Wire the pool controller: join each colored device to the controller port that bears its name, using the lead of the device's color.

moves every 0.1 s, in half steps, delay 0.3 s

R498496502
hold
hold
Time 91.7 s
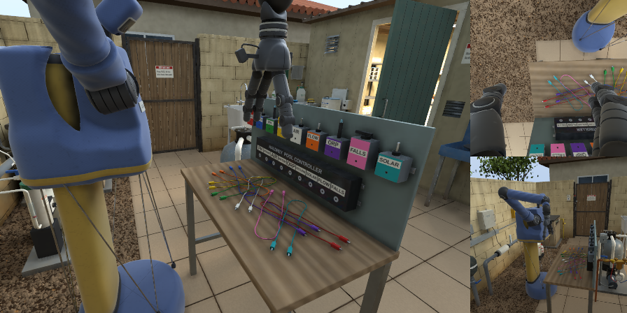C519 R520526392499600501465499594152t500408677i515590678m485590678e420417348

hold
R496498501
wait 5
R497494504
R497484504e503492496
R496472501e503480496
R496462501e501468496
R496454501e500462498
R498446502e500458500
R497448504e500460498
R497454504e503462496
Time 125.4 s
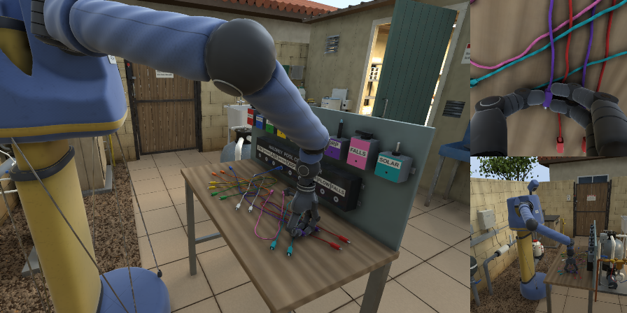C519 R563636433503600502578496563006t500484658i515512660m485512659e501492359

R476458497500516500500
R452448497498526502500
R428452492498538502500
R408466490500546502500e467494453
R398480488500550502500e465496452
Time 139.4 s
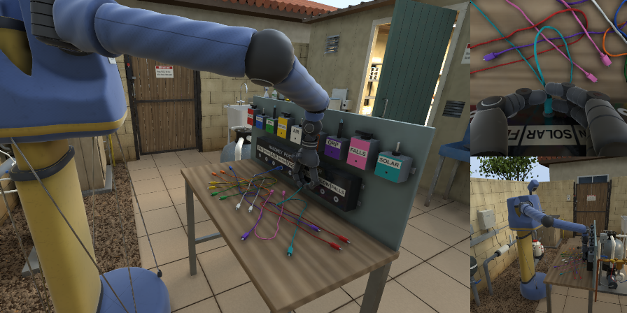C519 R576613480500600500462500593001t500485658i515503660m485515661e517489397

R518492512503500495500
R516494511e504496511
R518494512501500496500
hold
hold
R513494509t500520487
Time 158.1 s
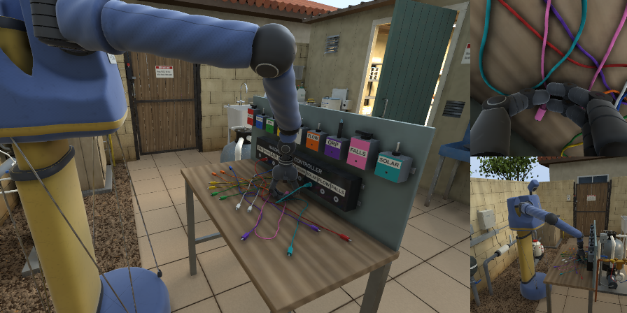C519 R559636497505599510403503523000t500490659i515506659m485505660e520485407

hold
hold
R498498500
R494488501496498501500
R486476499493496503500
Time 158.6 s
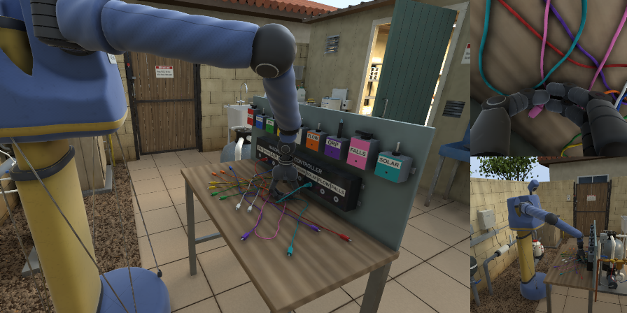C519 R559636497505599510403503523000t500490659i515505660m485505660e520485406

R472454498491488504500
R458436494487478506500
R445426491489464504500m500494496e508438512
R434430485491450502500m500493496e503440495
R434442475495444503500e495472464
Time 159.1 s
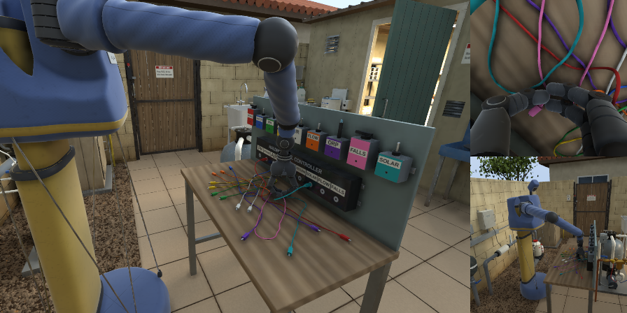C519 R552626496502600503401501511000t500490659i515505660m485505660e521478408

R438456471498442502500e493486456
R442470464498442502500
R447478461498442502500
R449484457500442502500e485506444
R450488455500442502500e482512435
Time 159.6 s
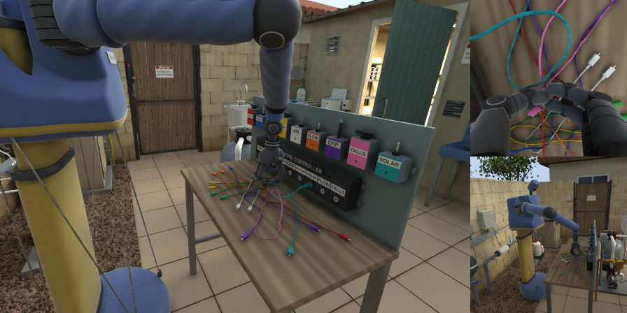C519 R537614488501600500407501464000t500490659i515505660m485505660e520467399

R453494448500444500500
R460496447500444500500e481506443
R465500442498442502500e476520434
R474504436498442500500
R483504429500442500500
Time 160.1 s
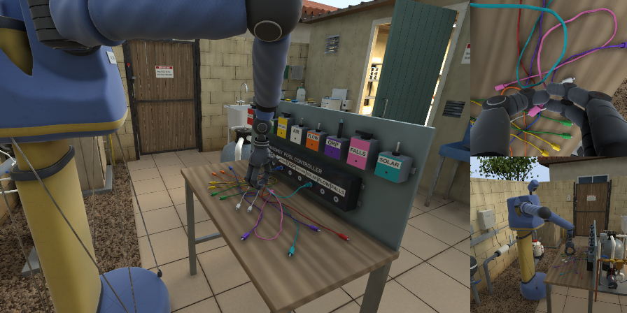C519 R525612475501600500438501421000t500490659i515505660m485505660e515467384

R489506424500444502500
R498510418500444502500
R505514413500442500500
R510518408500442500500
R511520404498444500500
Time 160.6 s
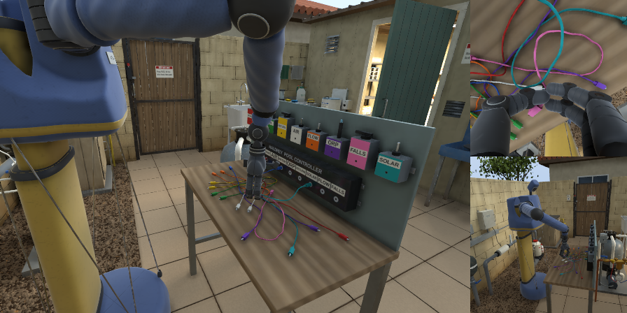C519 R522614455500600500487500401000t500490659i515505660m485505660e507467366

R510522400498444500500
R508526400500446498500
R501536402500454498500
R495542411500462500500e439554429
R495546434498472500500
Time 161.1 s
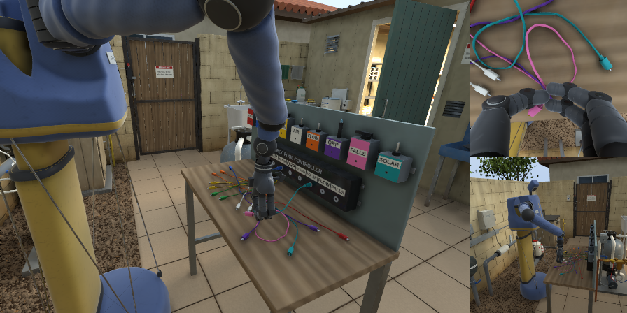C519 R526622426500600500543500410000t500490659i515505660m485505660e496467348

R498550451498480500500
R500538478
R499522494500496498500
R500508500t500508495i500494497m500494497
R498500500t500506496i500496498m500496498
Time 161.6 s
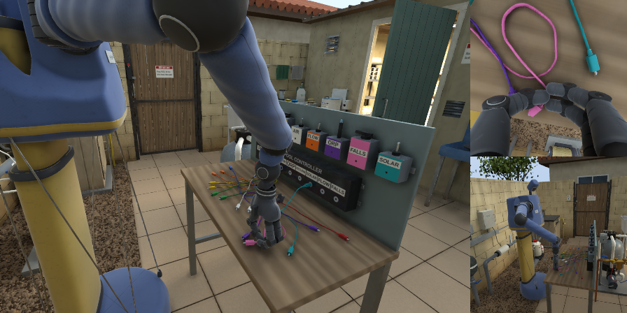C519 R526634413500600500559500419000t500490659i515505660m485505660e488477338

Rt500505497i500497499m500497498
hold
hold
hold
hold
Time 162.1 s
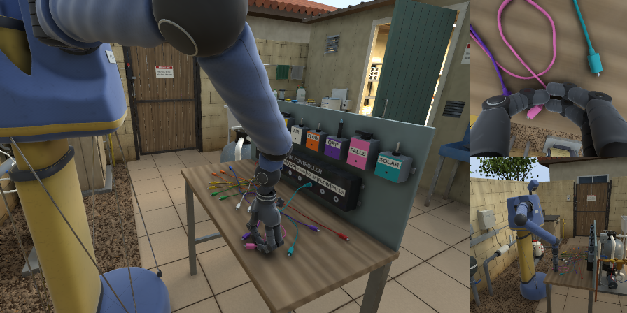C519 R526635413500600500560500420000t500490659i515505660m485505660e488477338

R499496504
hold
R498496502
hold
hold
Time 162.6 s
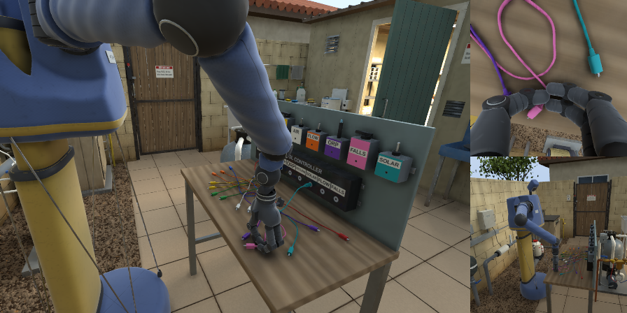C519 R526635413500600500560500420000t500490659i515505660m485505660e488477339

hold
Rt500503497i500499499m500499499
Rt500495499i500507500m500508500
Rt500486499i500517500m500517500
Rt500483501i500519501m500520501
Rt500488500m500514500
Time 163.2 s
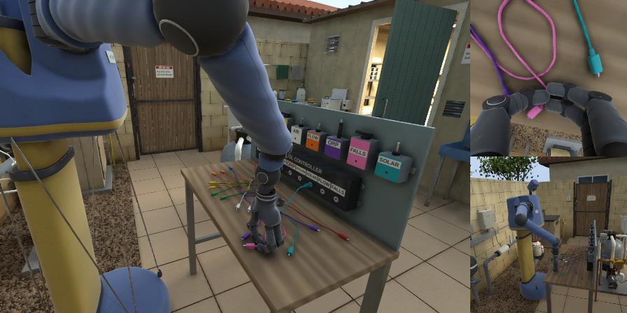C519 R526635413500600500560500420000t500490658i515506660m485506660e488477338

Rt500494500i500507500
hold
Rm500501500
hold
hold
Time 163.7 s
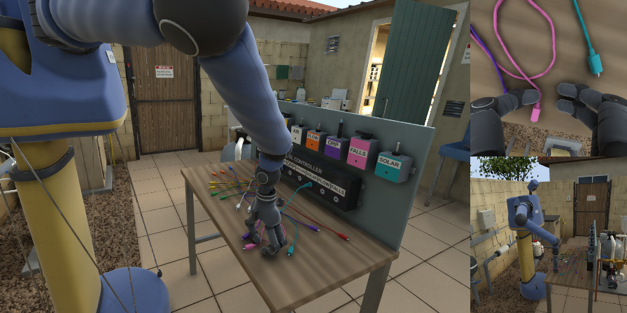C519 R526635413500600500560500420029t500473659i515525660m485525660e488477338

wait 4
R496490501500506500500
R492476498500516500500
R493464496500532500500
R493460496500550500500e474510475
R496462497500564500500
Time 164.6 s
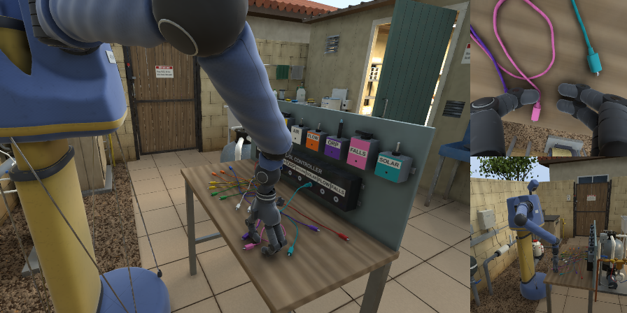C519 R526633413500600500555500417030t500473659i515525660m485525660e487477337

R499470496500570500500
R504478501500572500500
R506484501500572502500
R508488502500572502500
R508490500498572500500
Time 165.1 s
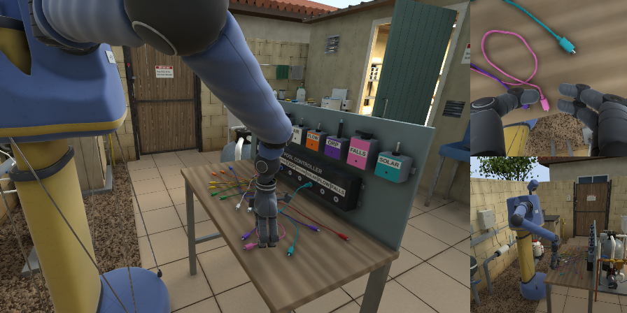C519 R526625412500600500494500400030t500473659i515525660m485525660e481478332

R508492500498574500500e504502503
R508492500500574500500e504500503
R510492502500572500500
R510492502500572500500
R508494500500572500500
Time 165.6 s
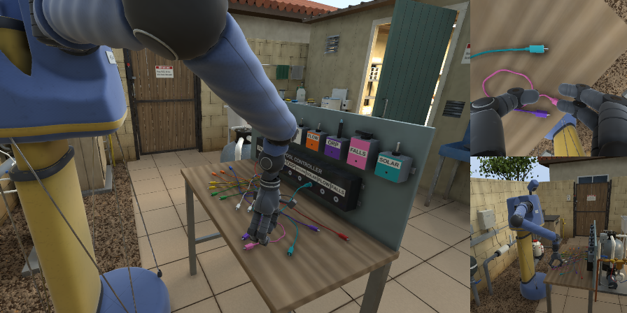C519 R528623411500600500437500422030t500473659i515525660m485525660e482479332

R508494500498572500500
R508492502498572500500
R510492502500572500500e502504502
R510492500500572500500e502502502
R510492500500574498500e502502502
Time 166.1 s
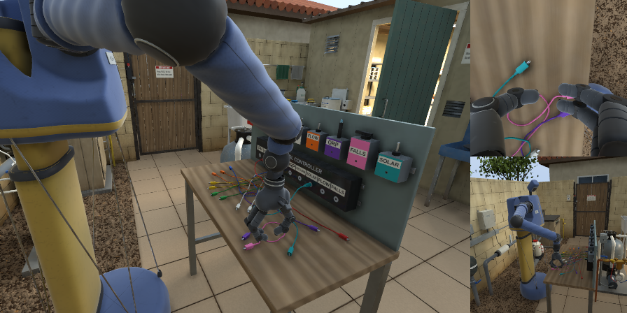C519 R531622411499600499402499479030t500473659i515525660m485525660e481481332

R510494502500574498500
R510492502500572500500
R510492500500572500500
R510492500498572500500
R510492500498572500500
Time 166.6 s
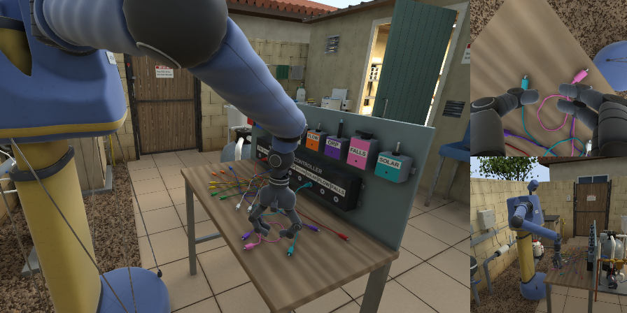C519 R535621411499600500414499551030t500473659i515525660m485525660e481482332

R510492502500572500500e502506502
R510492500500572500500e500502500
R510492500500572500500e502504502
R510492502500572500500e502506502
R510492502500574500500e502508502
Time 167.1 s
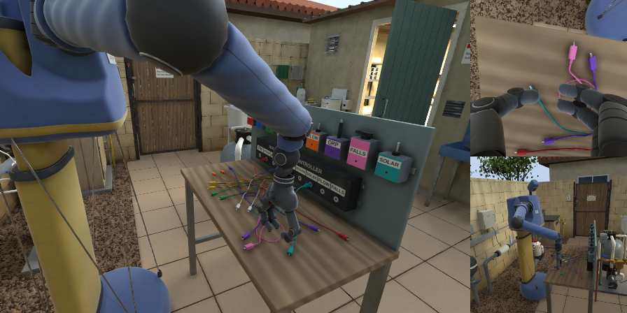C519 R538620411499600500459500591030t500473659i515525660m485525660e482483333

R510492500498574500500e502508502
R510492500498572500500e503508505
R510492502500572500500e503508505
R508494502500572498500e503508505
R508492502500572498500
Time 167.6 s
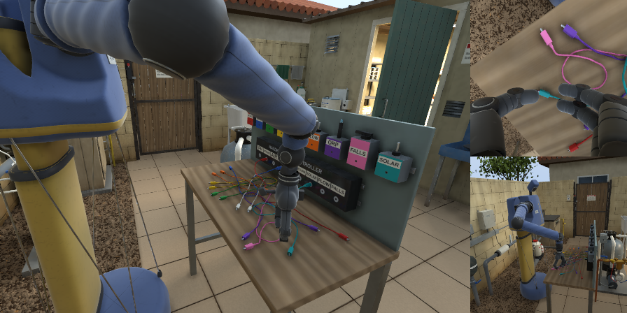C519 R542618411499600500526500596030t500473659i515525660m485525660e482485333

R510492500500572500500
R510494500500572500500
R510494502500572500500
R508496502498572500500
R508500502498572500500e503506505
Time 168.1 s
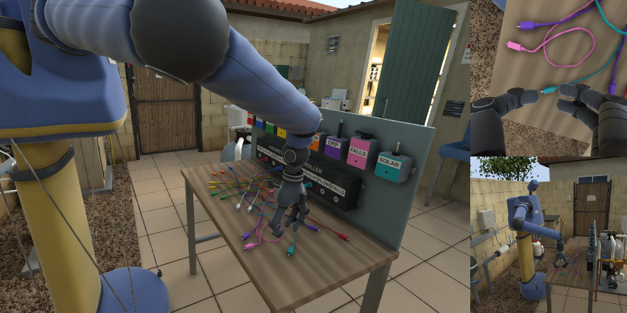C519 R545617411500600500585500553030t500473659i515525660m485525660e482487334

R508506500500572500500e505510507
R508512500500572498500e506514509
R504522501500564498500
R502530500500552500500
R500532500500538500500
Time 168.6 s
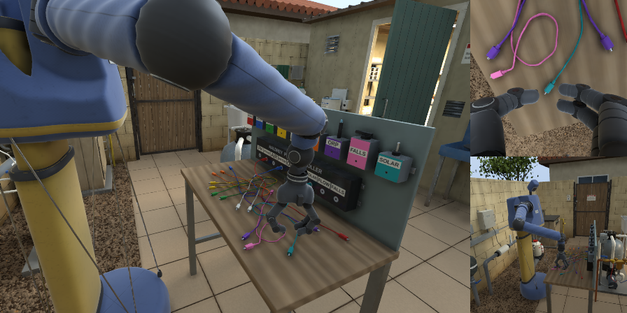C519 R548619411499600500600501494030t500473659i515525660m485525660e483489335

R500526502498524498500
R498516502498514498500
hold
hold
hold
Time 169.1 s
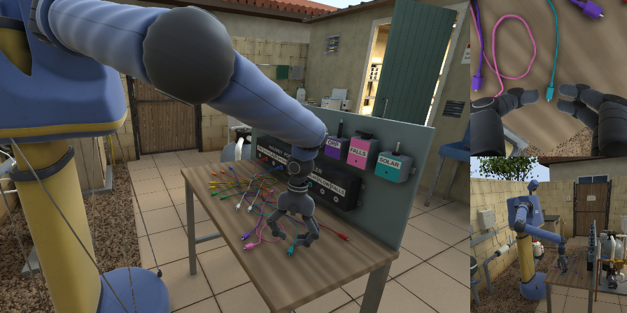C519 R548627411500600499593500462030t500473659i515525660m485525660e484494337

hold
R502506500500504500500t500506500i500495500m500495500
R504518501500510500500
R504528501502512500500i500495500m500495500
R502532500502512500500t500503500i500495500m500495500
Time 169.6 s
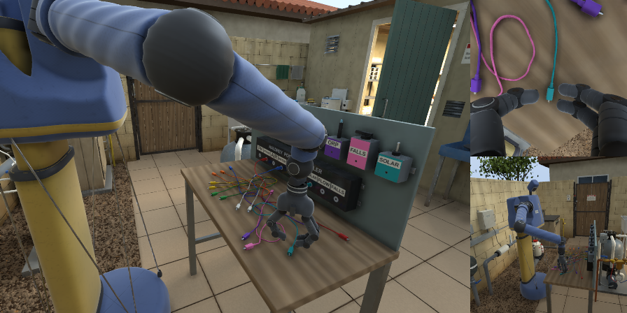C519 R549629411500600500592500460025t500476659i515523660m485523660e484494337

R500526500t500502500i500495500m500495500
R498516502t500503500i500495500m500495500
R498506502t500503500i500495500m500495500
R498500502t500504500i500495500m500495500
R498498502t500504500i500495500m500500501
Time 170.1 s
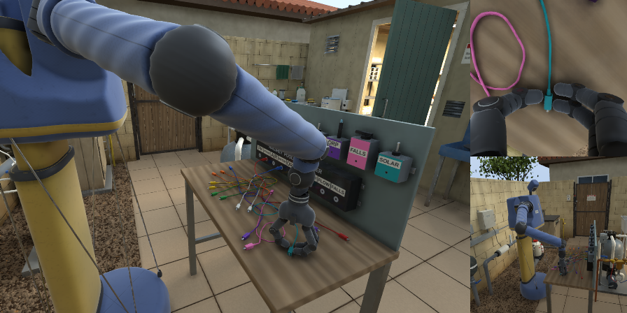C519 R550636411499600500589501454014t500480659i515516660m485516660e485498339

Rt500499500i500495500m500501500
Ri500495500
Ri500494499
R498500502i500494500
Rt500505498i500497498m500497498
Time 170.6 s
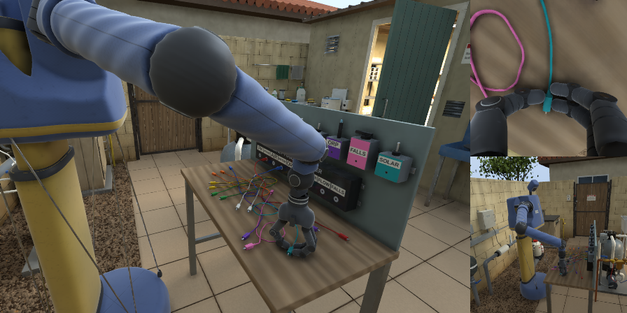C519 R550636411499600500589501455009t500481659i515509660m485515660e485498339

Rt500513494i500492495m500491496
Rt500520489i500487491m500485492
Rt500520487i500485490m500483491
Rt500519488i500484490
hold
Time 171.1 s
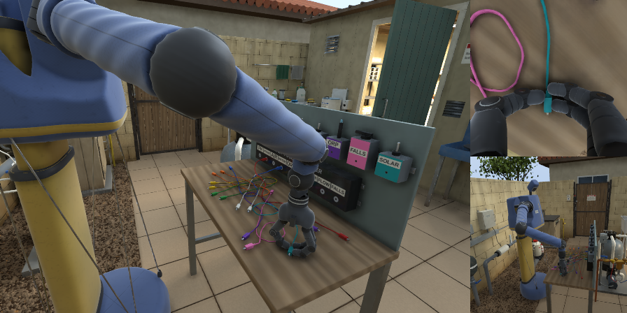C519 R550636411499600501589501454004t500484658i515507660m485515660e485498339

Rm500483491
R498496500m500482491
R495488497498498500500
R492480488498494500500e496486491
R494470470500486498500e489478482
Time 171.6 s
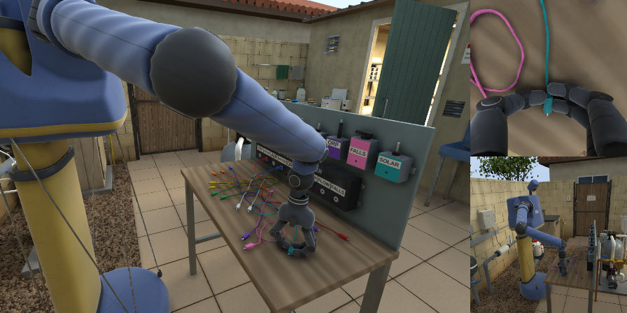C519 R550636411499600500589501455003t500485657i515507660m485514660e485498339

R496466450500478498500
R500470429500470500500
R507480416500466502500
R514486411500466500500
R518488412500466500500
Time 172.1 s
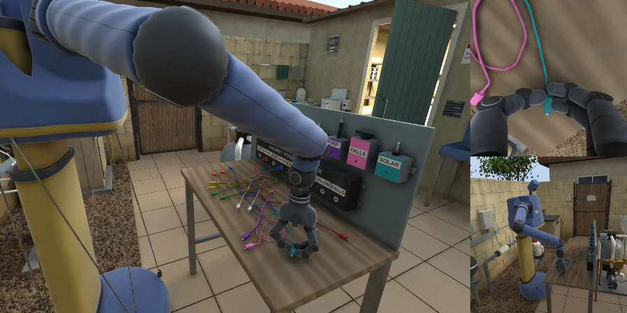C519 R550629398500600500596500473003t500485657i515507659m485514660e480492332

R522488413498464500500e483484482
R523486415498464500500e488484487
R525484417498466500500e490486490
R522484419498468500500e493490493
R520486431498472500500e493494495
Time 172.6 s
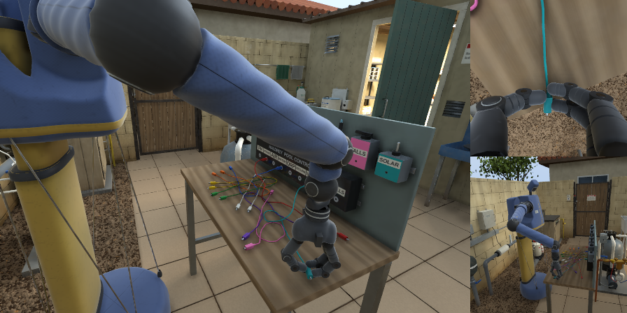C519 R555627376500600500600500502003t500485657i515507659m485514660e474487326

R517486446500478498500e498496498
R511490464500486500500
R506492479498492500500
R502494492498496500500
hold
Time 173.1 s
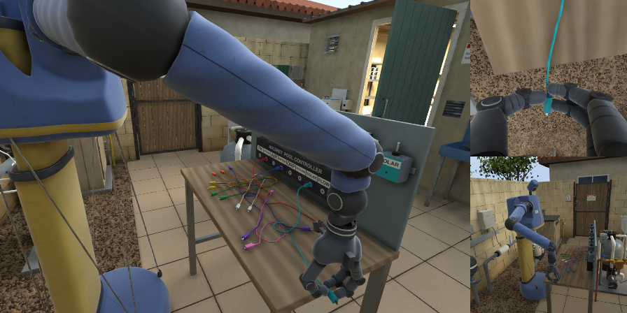C519 R561625359500600500597500525003t500485657i515507659m485514660e471485324

R498496502
hold
hold
hold
hold
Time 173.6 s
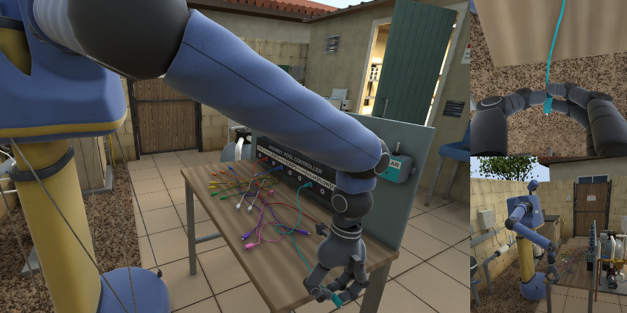C519 R561625358500600499596500527003t500485658i515506659m485514660e471485324

hold
hold
hold
hold
hold
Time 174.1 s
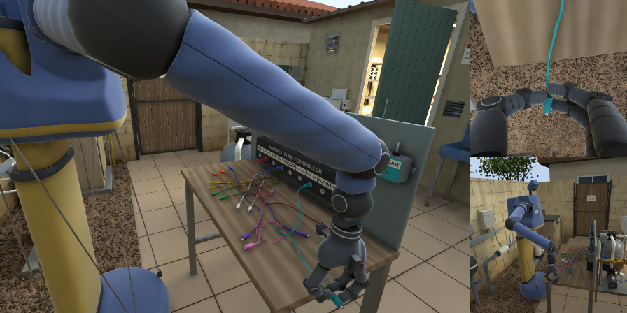C519 R561625358500600499596500527002t500485658i515506659m485514660e471485324

hold
hold
hold
hold
hold
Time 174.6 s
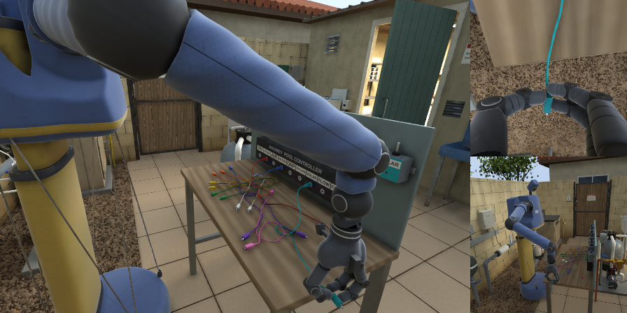C519 R561625358500600499596500527002t500485658i515506659m485514660e471485324

hold
hold
hold
R498484502500498500500
R499468504500494500500
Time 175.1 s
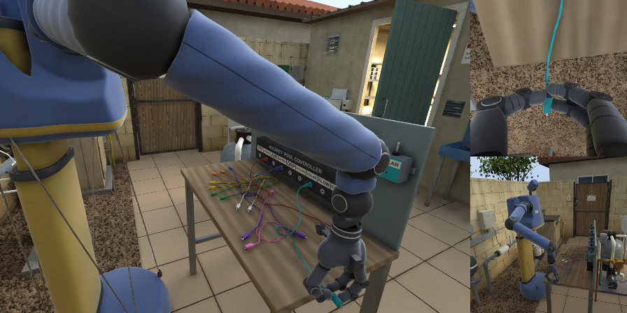C519 R561625358500600499596500527002t500485658i515506659m485514660e471485324

R502442511500486500500
R507420518500476500500
R518414534500460500500
R529418551500448500500
R535430560498442502500e538480532
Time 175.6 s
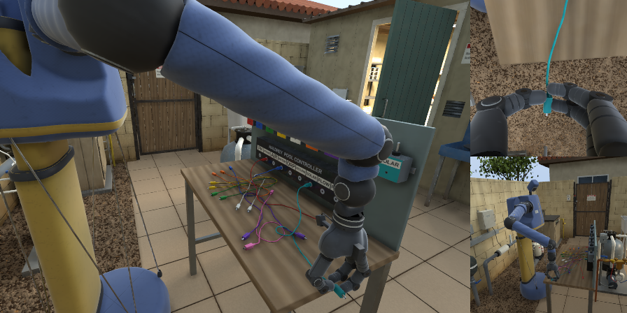C519 R563614360500600499593500537002t500485658i515506659m485514660e470481322

R535440562498442502500
R536440564500442500500
R536440564500442500500
R538440565498442500500
R538438565498442500500
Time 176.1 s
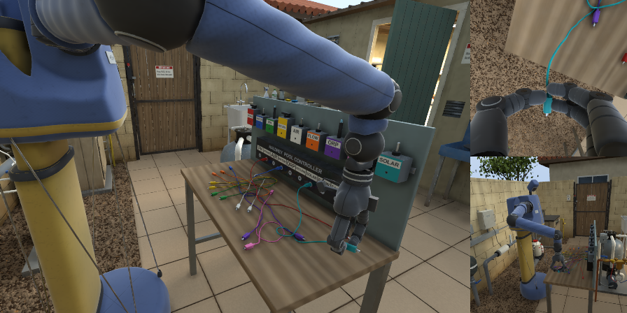C519 R572596375501600499562500578002t500485658i515506659m485514660e478476328

R538438567500442500500e547476548
R538438567500442500500
R538438565498442500500
R538440563498442500500e546472554
R542448565500442500500e549454563
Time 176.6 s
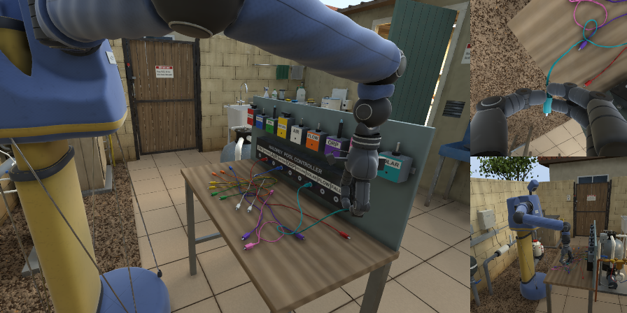C519 R583580392501600500512500599002t500485658i515506659m485514660e489470339

R548456565500446500500e552438576
R556472556500458500500e553440584
R555488542498472500500e547464581
R542496527500486498500
R524500515500494498500
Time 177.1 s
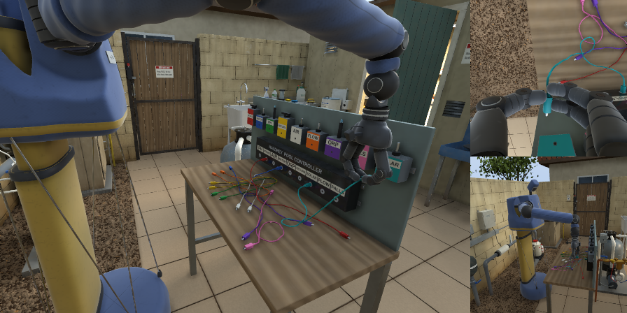C519 R597569410501600500461500592002t500485658i515506659m485514660e501456357

R507500504
hold
hold
hold
hold
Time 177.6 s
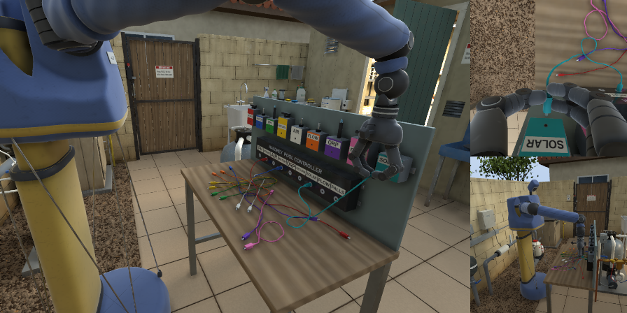C519 R603569412502600500457500590002t500485658i515506659m485514660e505454364

hold
R496496501
hold
hold
hold
R502498502500498500500
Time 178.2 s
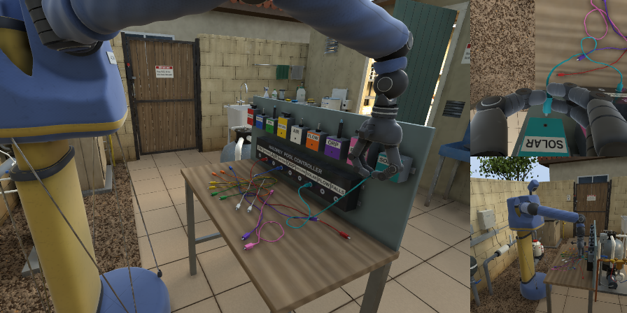C519 R602569413502600500457501590002t500485658i515506659m485514660e505455364

R507500504500496502500
R517502507500494502500t500519488i500484491m500482490
R520502512500492502500
R518502512
R515498509
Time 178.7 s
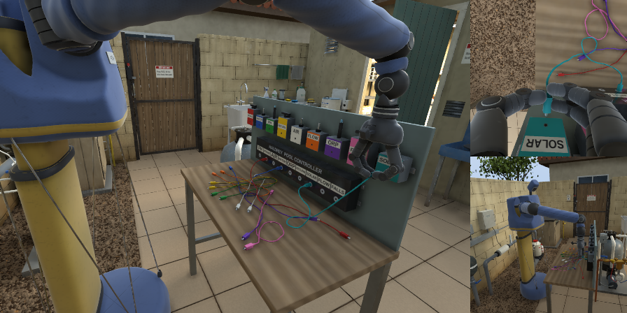C519 R605570413501600500454500589002t500485658i515506659m485514660e507455367

R511496506500498500500
R509496506
R509496508
R509494508
Rt500520487i500484490
